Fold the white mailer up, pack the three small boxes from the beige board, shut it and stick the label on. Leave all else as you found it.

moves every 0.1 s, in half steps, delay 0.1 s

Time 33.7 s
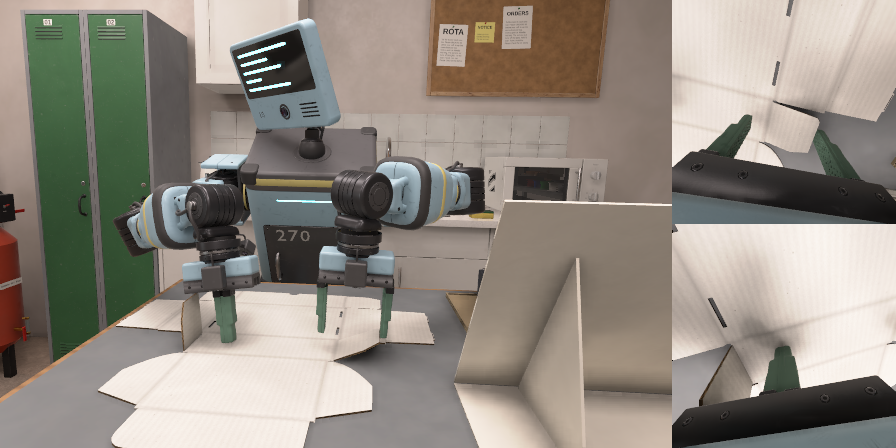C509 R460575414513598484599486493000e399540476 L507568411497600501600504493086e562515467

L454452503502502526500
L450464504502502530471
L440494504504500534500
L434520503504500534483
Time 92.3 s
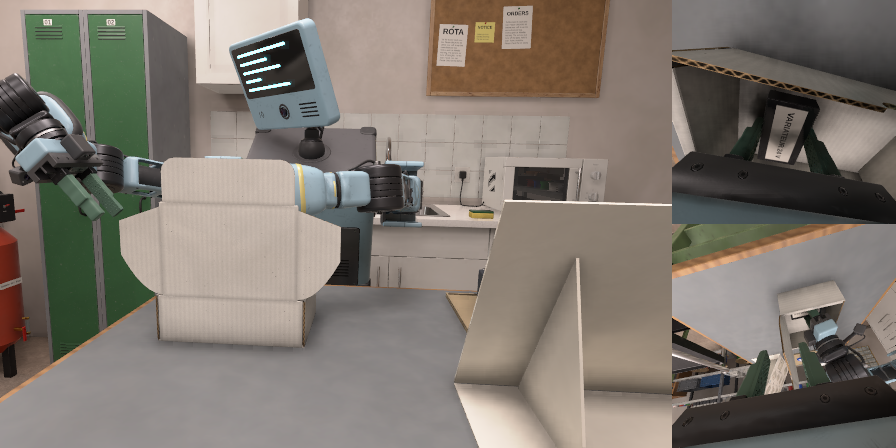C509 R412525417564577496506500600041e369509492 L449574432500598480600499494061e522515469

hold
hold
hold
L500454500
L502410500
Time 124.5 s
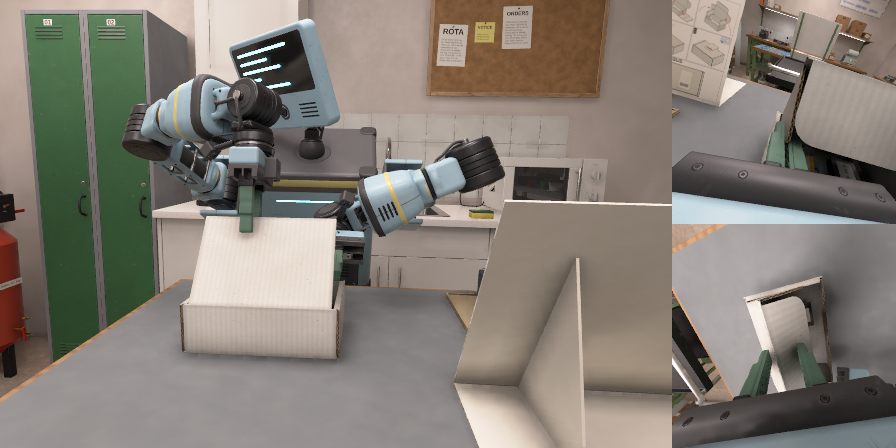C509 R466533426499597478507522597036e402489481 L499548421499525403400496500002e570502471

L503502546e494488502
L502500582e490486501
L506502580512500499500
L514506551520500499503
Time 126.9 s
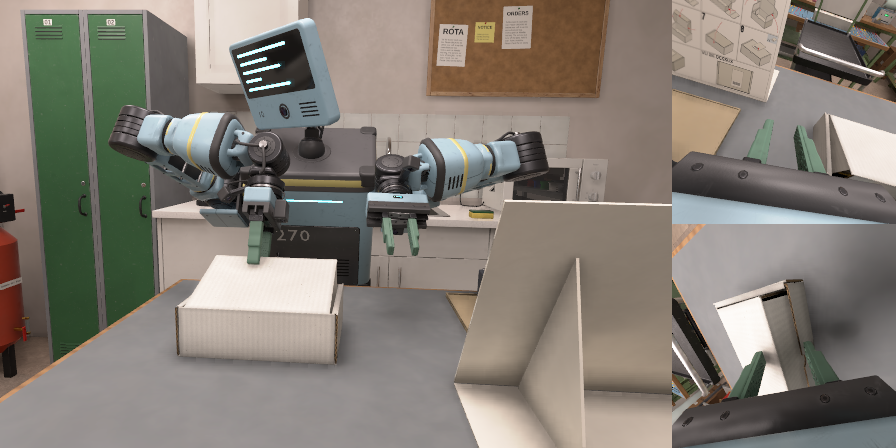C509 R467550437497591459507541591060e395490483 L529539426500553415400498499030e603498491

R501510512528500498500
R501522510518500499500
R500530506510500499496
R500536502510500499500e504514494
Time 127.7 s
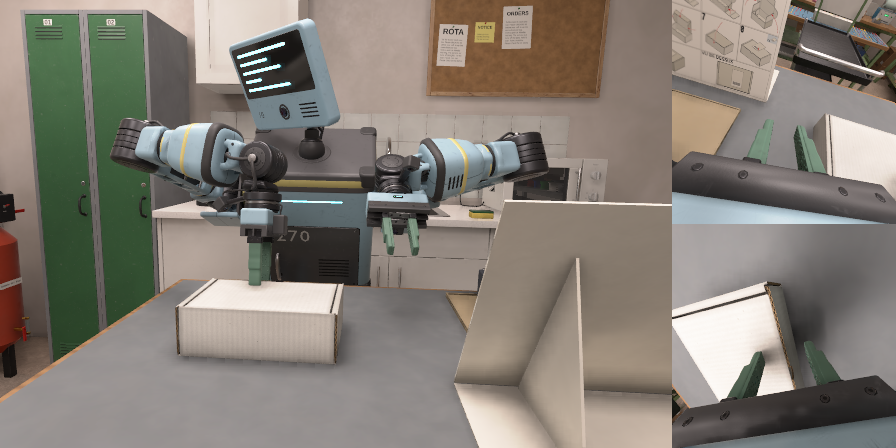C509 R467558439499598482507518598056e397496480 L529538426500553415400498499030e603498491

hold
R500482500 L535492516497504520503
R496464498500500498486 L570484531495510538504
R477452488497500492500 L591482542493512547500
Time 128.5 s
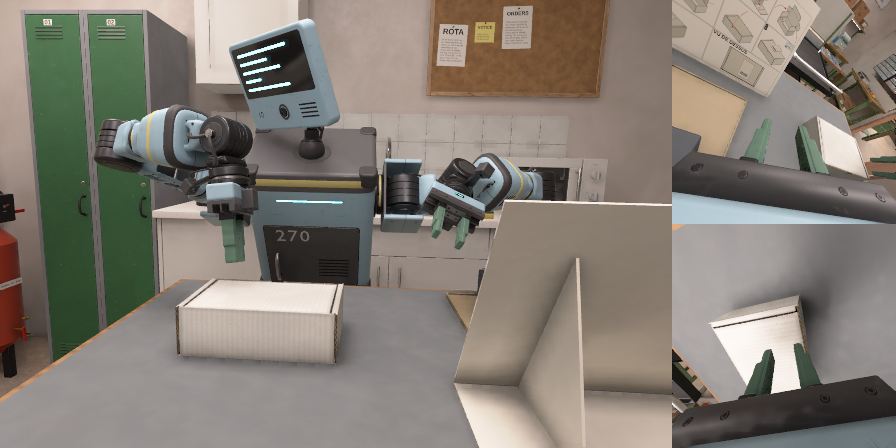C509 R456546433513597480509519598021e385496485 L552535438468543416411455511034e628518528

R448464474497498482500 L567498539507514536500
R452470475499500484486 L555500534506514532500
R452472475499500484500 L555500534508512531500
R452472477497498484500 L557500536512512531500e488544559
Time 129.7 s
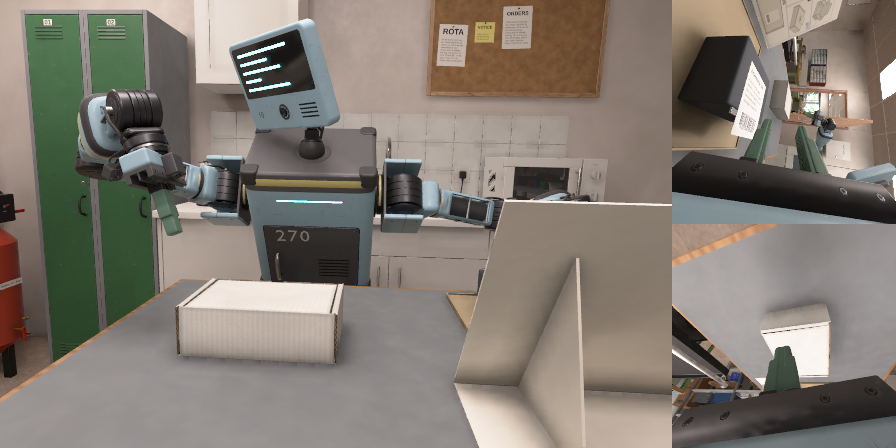C509 R436533423536591478512520597000e369502494 L596541468417519447476403504034e626541571

R500500500 L547580535519516519500
L527566520513510511500
L511532509
hold
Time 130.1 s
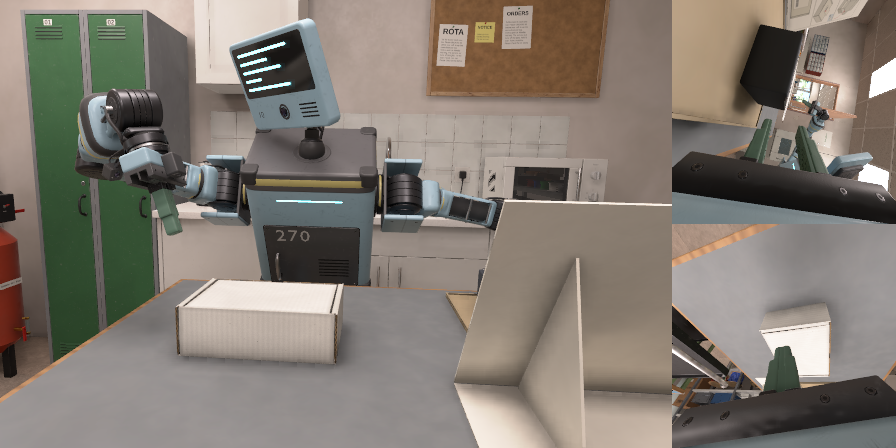C509 R436533423536591478512520597000e369502494 L605555474411513457488401494034e626541570

hold
L498500498
L483502491
L469504484
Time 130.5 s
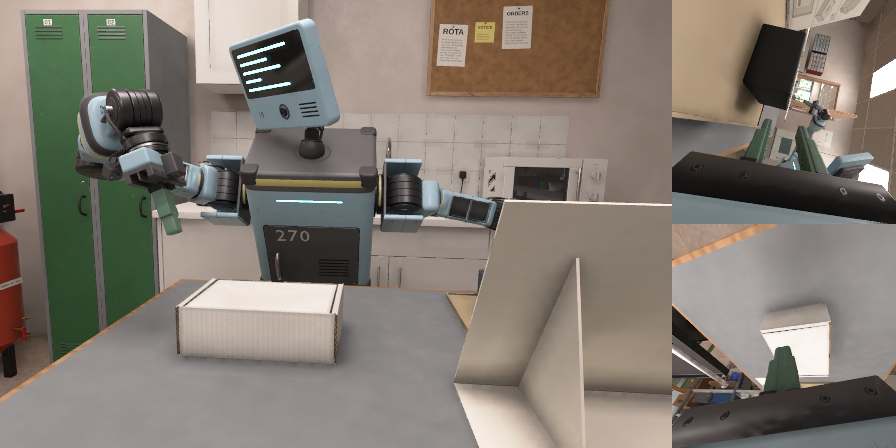C509 R436533423536591477512520597000e369502494 L605555474411514457487401494034e627541570

L461504481
L461506481
L461506483
L465504484500500500485
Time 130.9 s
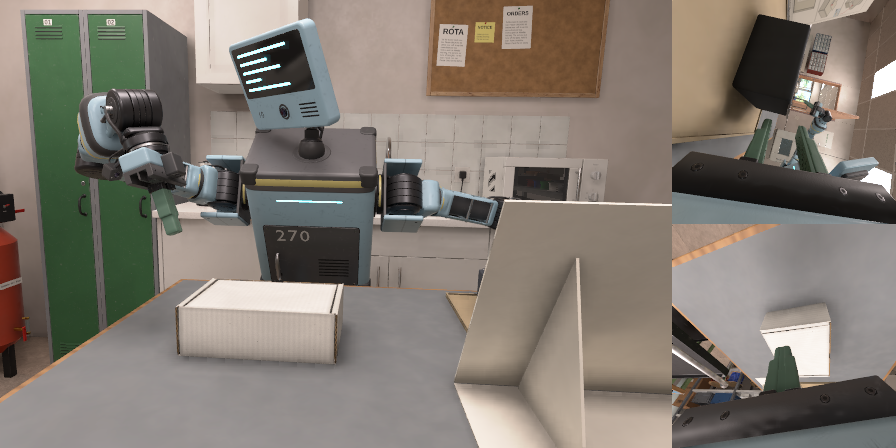C509 R436533423536591478512520597000e369502494 L596556470411514457487401494034e627540568

L477498490
L492492497500500498474
L500488500
L500490500500500500500
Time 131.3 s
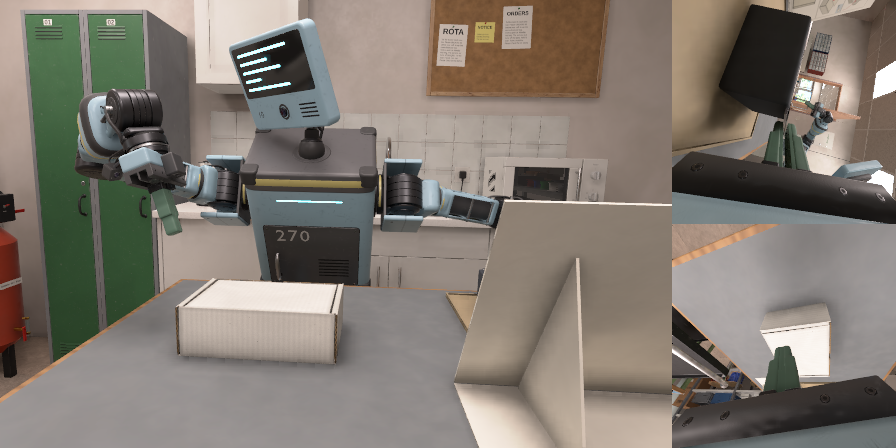C509 R436533423536591478512520597000e369502494 L592555468411515457486401494004e628539567

L500494500
hold
hold
L500500500500500500495
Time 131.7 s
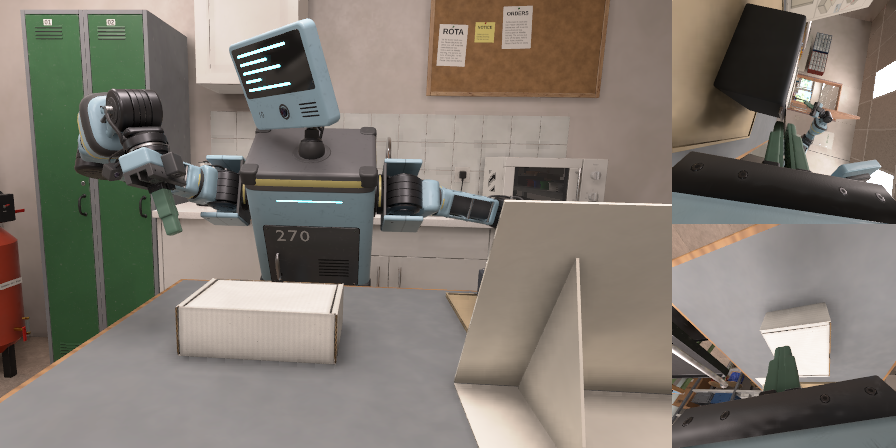C509 R436533423536591478512520597000e369502494 L592554468411515458487401494004e628539567

hold
hold
hold
hold
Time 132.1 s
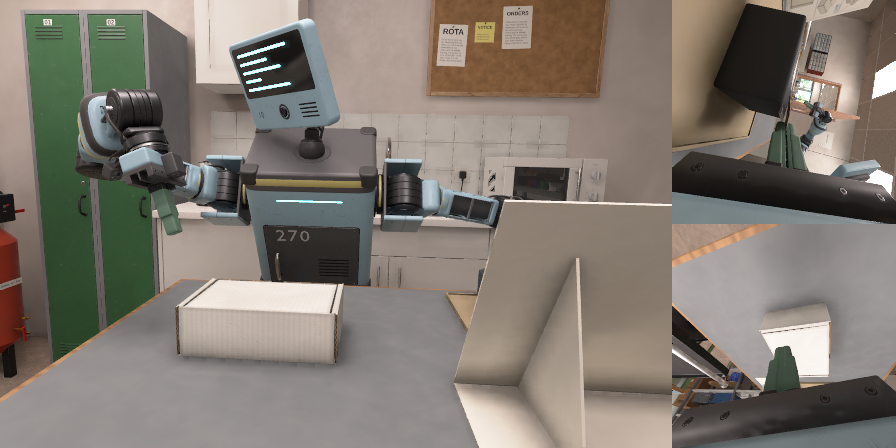C509 R436533423536591478512520597000e369502494 L592554468411514457487401494000e628539567

hold
L488462497e500502498
L469426492502500496500e502494496
L437426484502502494500e505486488
L416448476503500492500e508480475
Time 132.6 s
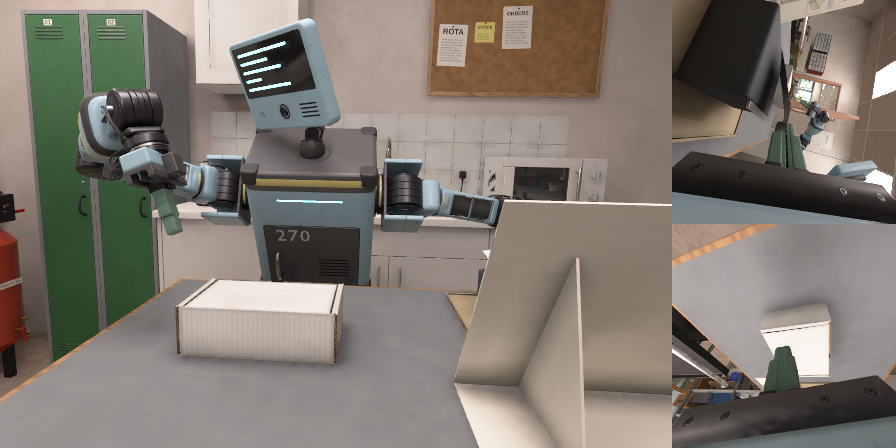C509 R436533423536591478512520597000e369502494 L588544467411516457486401493000e628539567

L408458470503500492500e510480467
L408464470504500494500e509480457
L404474471504500494500
L402488471503500492500
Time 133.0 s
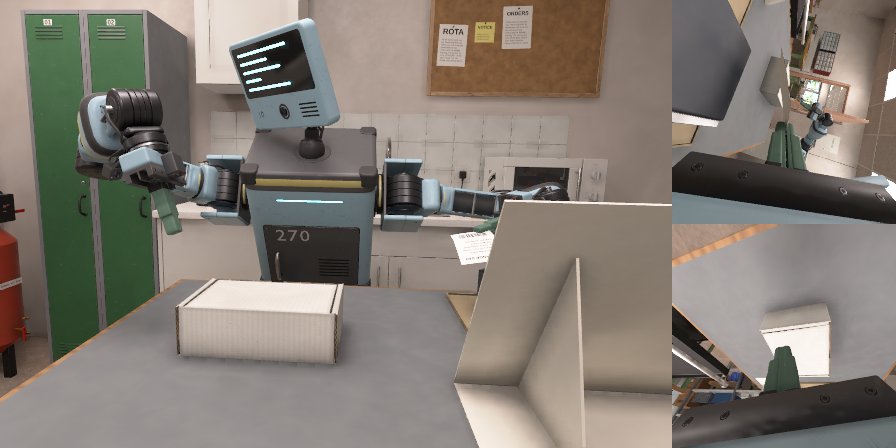C509 R436533423536591477512520597000e369502494 L568536460412522458480402491000e630534560

L400498469503500492500
L399500467503498492500
L399502467505498492500
L400500469505498492500
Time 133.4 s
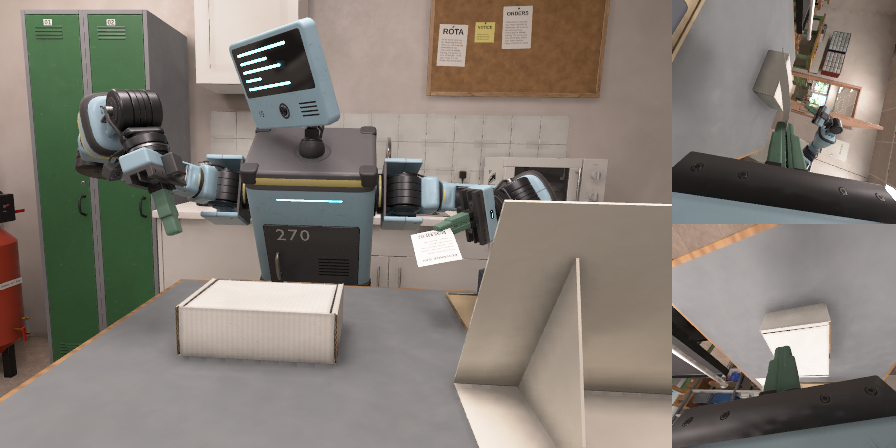C509 R436533423536591478511520597000e369501494 L547535454413529459474404488000e631527546

L400502469503500492500
L399502467503500492500
Re500502500 L399500467503498492500e465452396
L399500467503498492500e455440399
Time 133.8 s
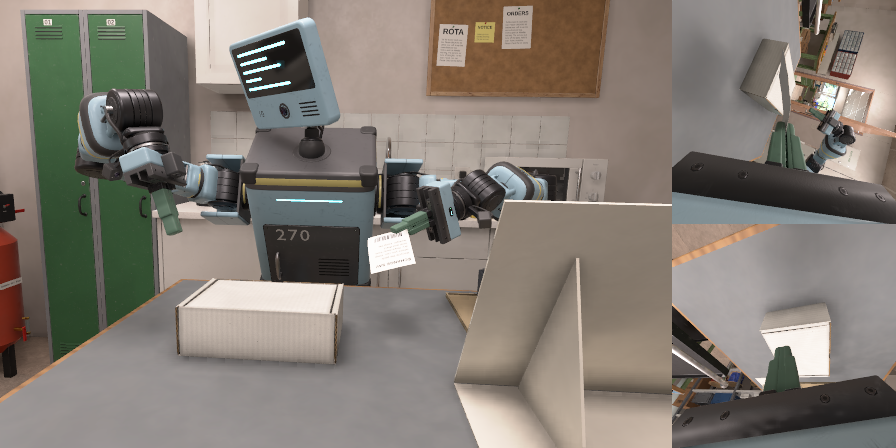C509 R436533423536591478512520597000e369501494 L525535447415535460469406485000e628520525

L399500467503498490500e443428402
L399502467505498490500e433432404
L401502465505498492500e421438409
L401504465503498492500e416456414
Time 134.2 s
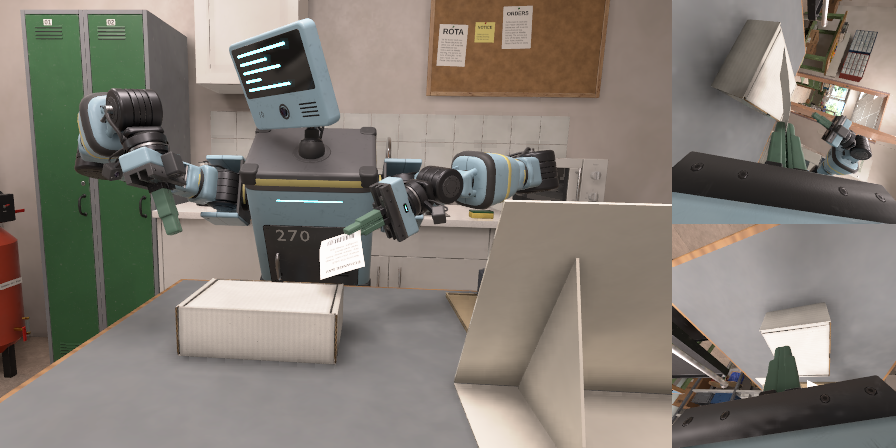C509 R436533423536591477512520597000e369502494 L503535440418542461462409482000e616506504

L401508465503498492500e414472420
L401510465503498492500
L401510465503498492500
L408508468503498492500
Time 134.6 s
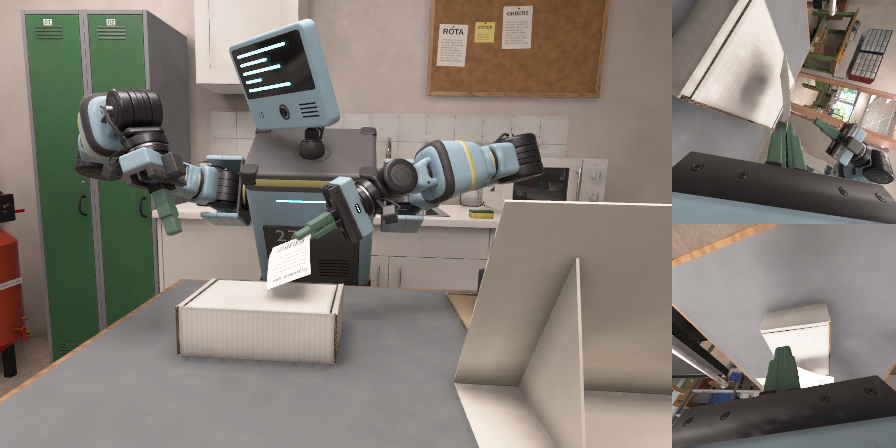C509 R436533423536591478512520597000e369502494 L481537433421547462457412479000e597499486

L442506478
L481502489
hold
hold
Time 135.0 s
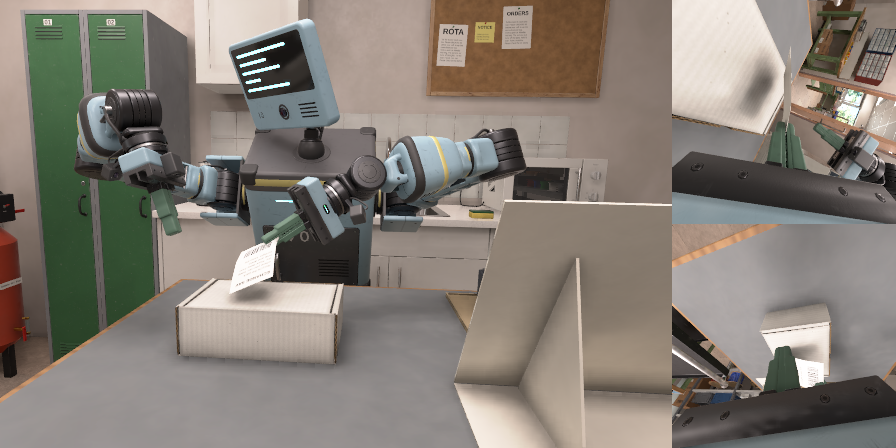C509 R436533423536591478512520597000e369502494 L471538430422550462455414478000e584497479

hold
hold
R535520483506498498500 L492514499e490500495
R568542469510498495500 L484526497e479506487
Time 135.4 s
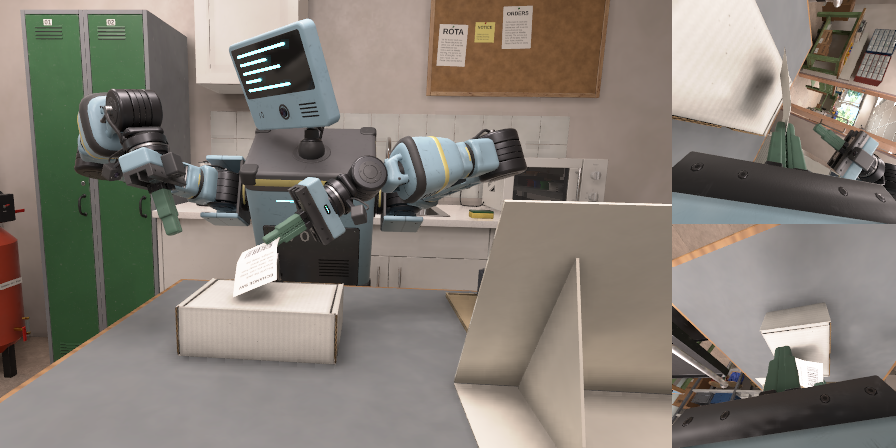C509 R436533423536591478512519597000e369502494 L471538430422550462455413478000e585497479

R583554460512498493500 L492534495e489516489
R581550460510496493500 L504536498500498500500e506524494
R584548464510496493500 L512536501
R578546466510498493500 L514532501
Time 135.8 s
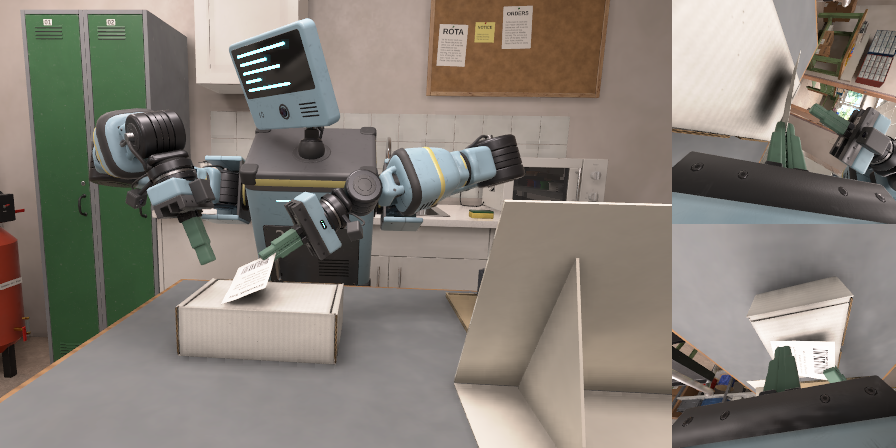C509 R454544415540591487509510599000e382506484 L470545429423550462455414478000e583500477

R549542479506498496500e546522475 L512522501
R515536491502500498500e512514493
R498530498e498510498
R496528500
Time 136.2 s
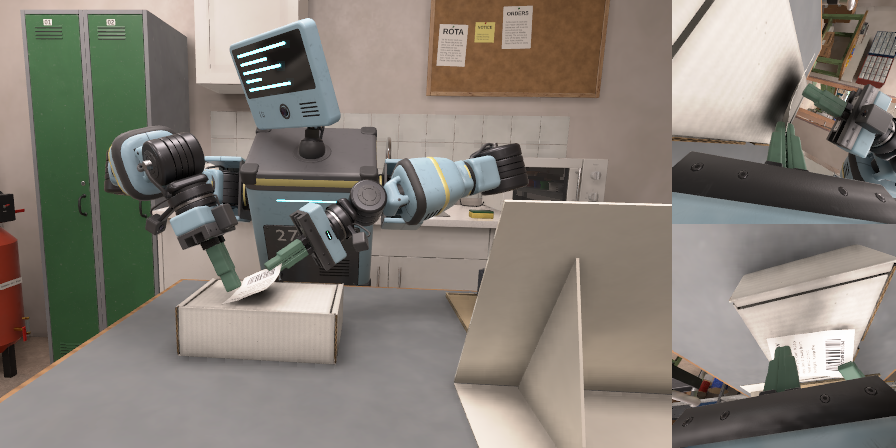C509 R463553411543590491509506599000e392510478 L472549430423550462455414478000e585504476

R500518500
hold
hold
R500508500
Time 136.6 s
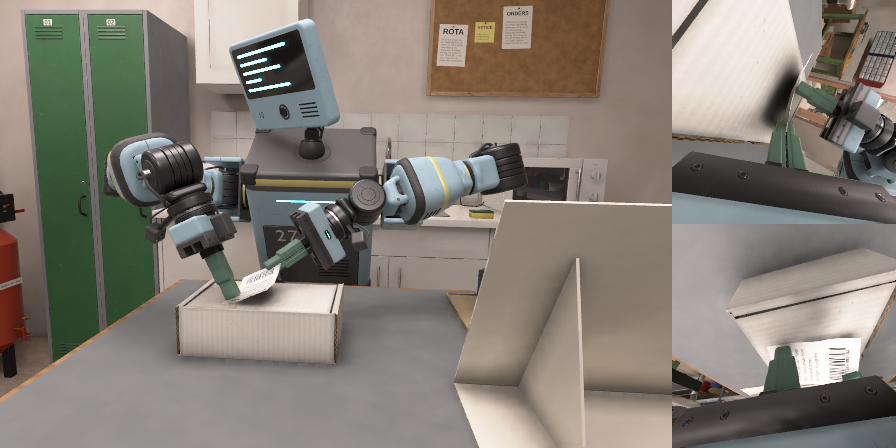C509 R462556411543590491509506599000e392512478 L471549430423550462455414478000e585504476

R500512500 L500500500500500500512
hold
hold
hold
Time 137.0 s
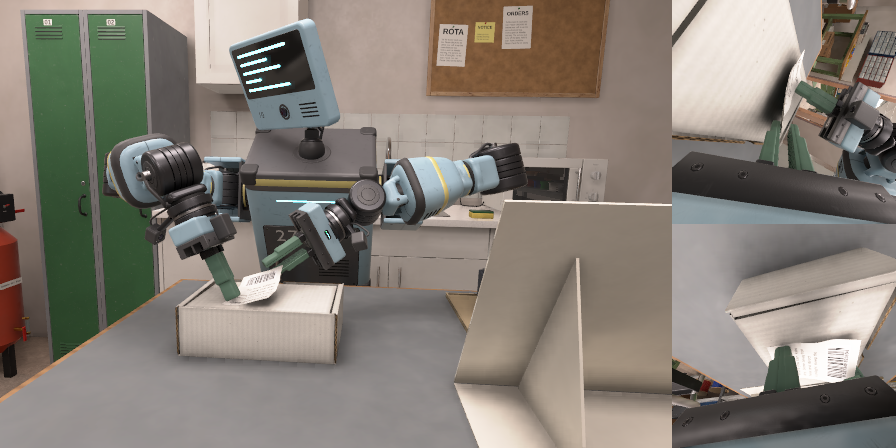C509 R462556411543590490509506599000e391512478 L471549430423550462455414478012e585504476

L502498500
L512492505
L525484510
L531480514e528480522
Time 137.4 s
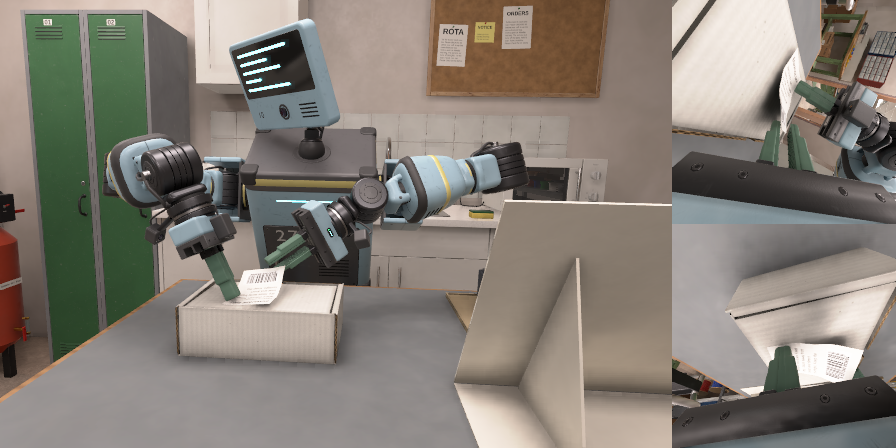C509 R462556411543590490509506599000e391512478 L473548431423550461455414478012e586504477

L531476514500500500505e528470526
L531452514
R500508500 L531424516500502500508
R500492500 L535414520
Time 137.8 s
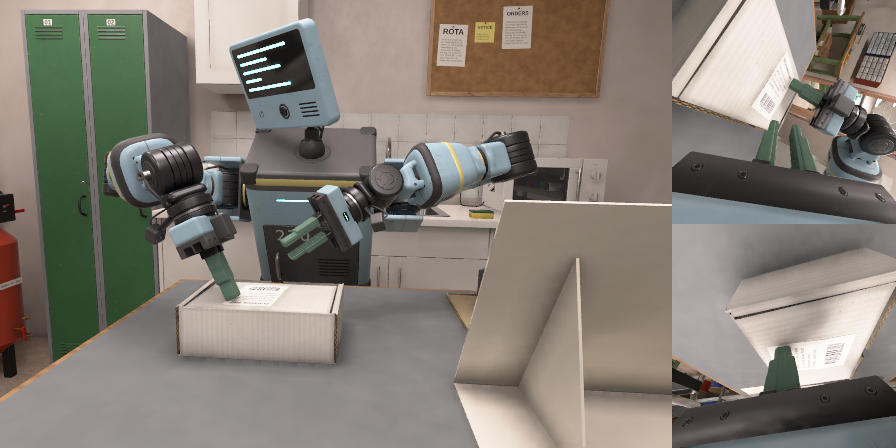C509 R462556411543590490509506599000e391512478 L480539434423550461455413478024e592498483

R502478502502500502515 L544418523500500500513e545496539
R515478509504498506500 L554424528e553514540
R527490516507498512526 L562430532500500500512e557524542
R535498520509498513500 L564432532e553520544
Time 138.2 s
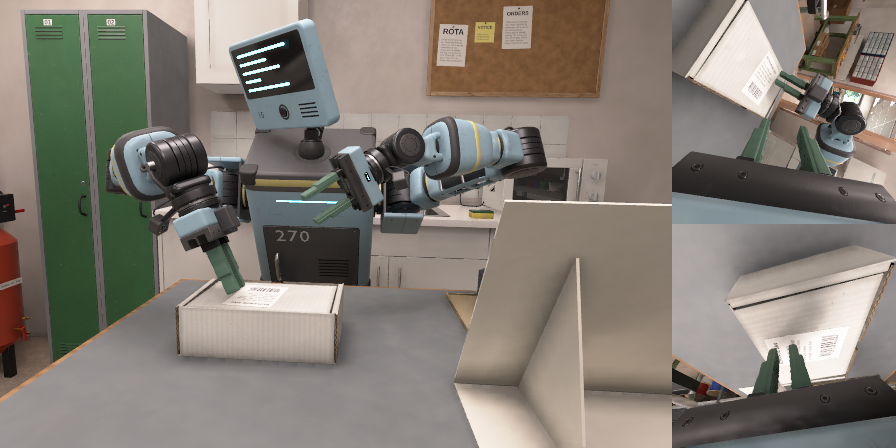C509 R464553412541591493508504600022e393510477 L490522439423550461455413478045e602496492

R533504518509500511500 L560440530e543516541
R519518511507500508500 L537462517e524514522
R504530504
R498526500
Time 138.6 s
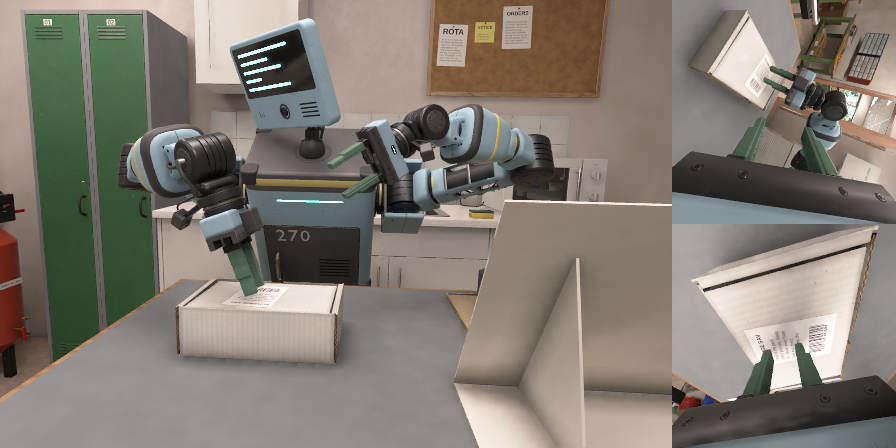C509 R470555416534594498507500600031e400508476 L501511444423550461455413478050e611499500

R498508498
R498492498 L500500500
R498478504
R503476536
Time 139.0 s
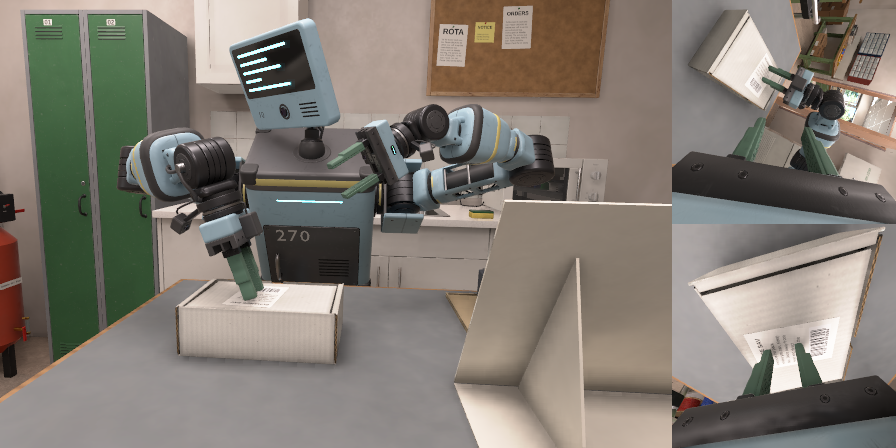C509 R470555415534594498507500600031e400509475 L500511444423550461455413478050e611500499

R505492566e455484517
R504514552e465494513
R501532518e486508503
R502526500
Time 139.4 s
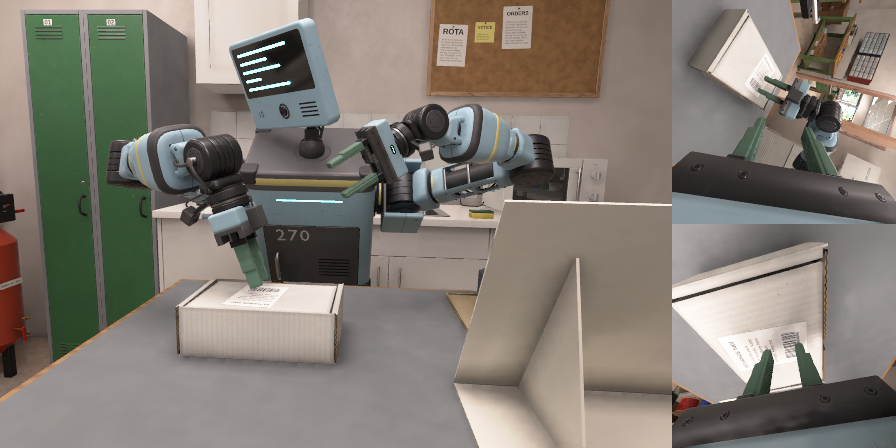C509 R470555425534594497508500600031e394507478 L500511444422550461455413478050e611499499

R500508498
R500490500
R500476500
R502476500
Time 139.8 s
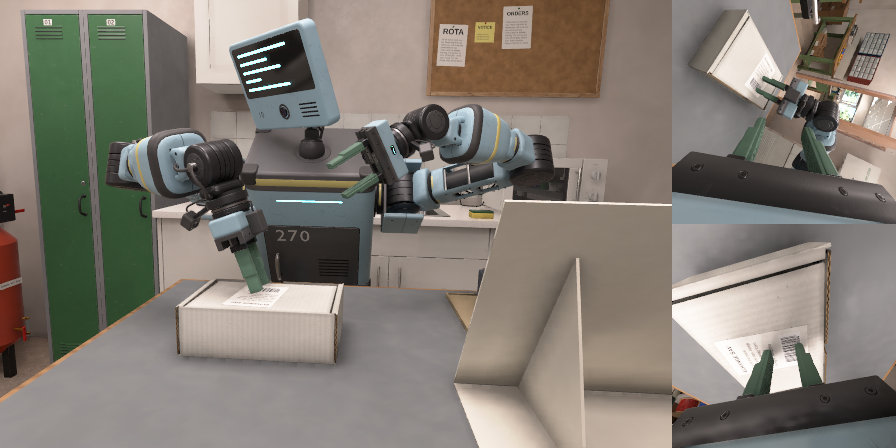C509 R470555425534594498507500600031e393507478 L500511444423550461455413478050e611500499

hold
R500498500
hold
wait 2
R462478505494500502507
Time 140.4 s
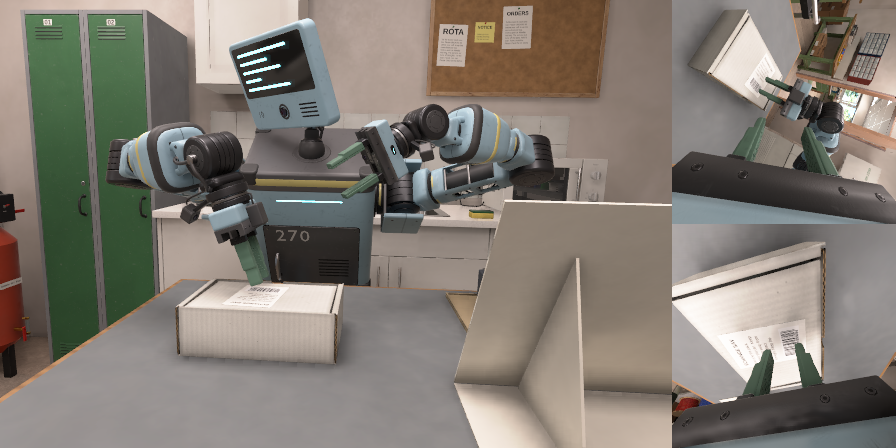C509 R470553425534594498507500600031e394506478 L500511444423550461455413478050e611500499

R425456511488502507514
R407446515486504507500e431464543
R411450516488502507508
R411450514488502507500
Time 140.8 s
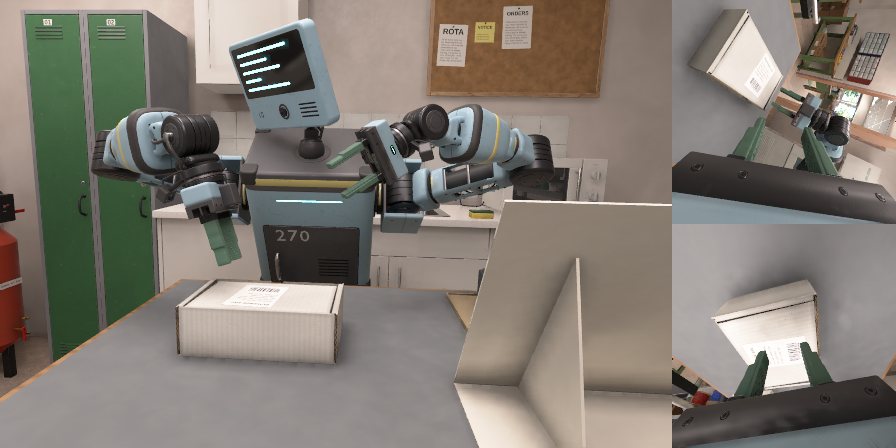C509 R455544427530595490509508599051e384502484 L500511444422550461455413478050e611500499

R411448514488502507507
R409448514486502507500e445480550
R417452514488502507500
R448472508492502507500
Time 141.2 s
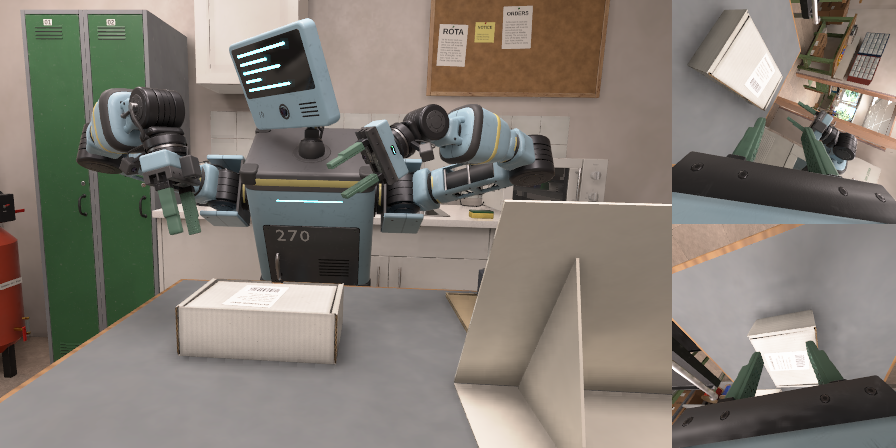C509 R436533430525595480510518598060e371498494 L500511444422550461455413478050e611500499

R482492501
hold
hold
hold
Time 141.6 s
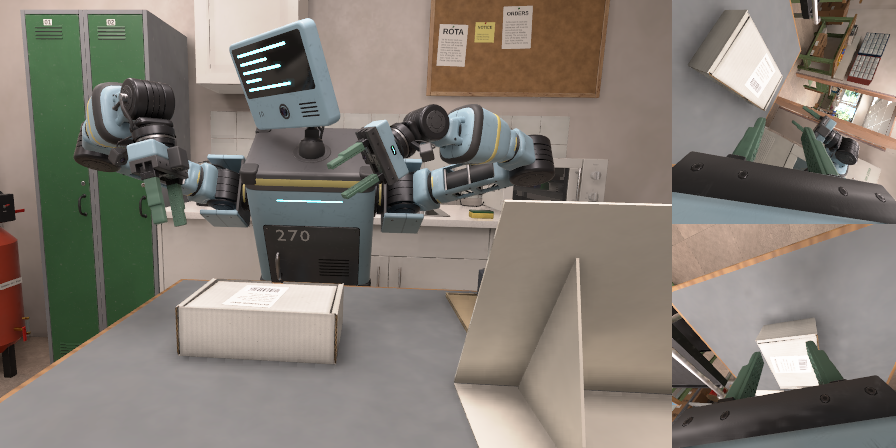C509 R432531430523595478510520597060e367497498 L500511444422550461455413478050e611500499

hold
hold
hold
hold
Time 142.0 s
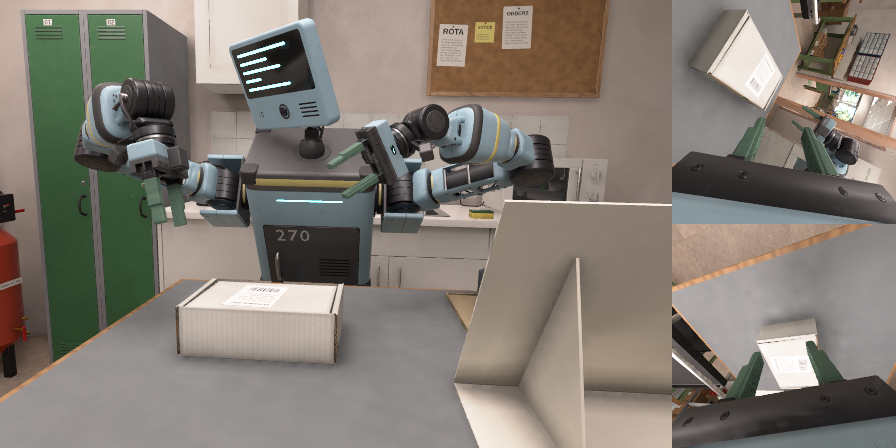C509 R431531430523595478510520597060e367497498 L500511444423550461455413478050e611499499

hold
hold
hold
hold
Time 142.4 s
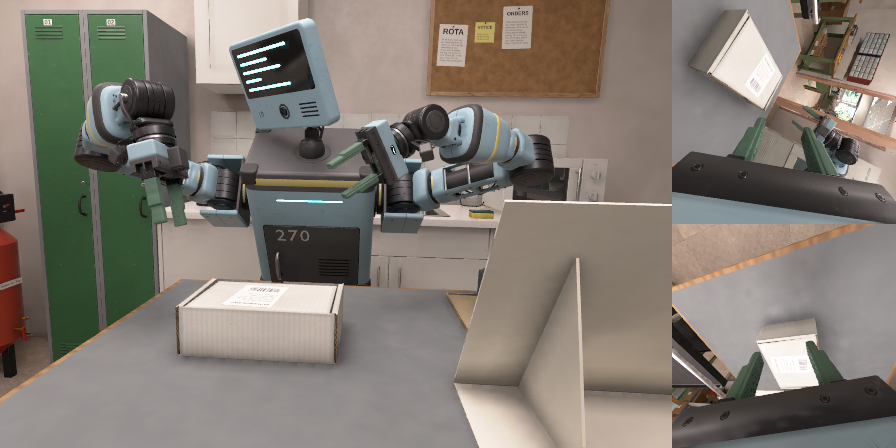C509 R431531430523595478510520597060e367497498 L500511444423550461455413478050e611499499

done
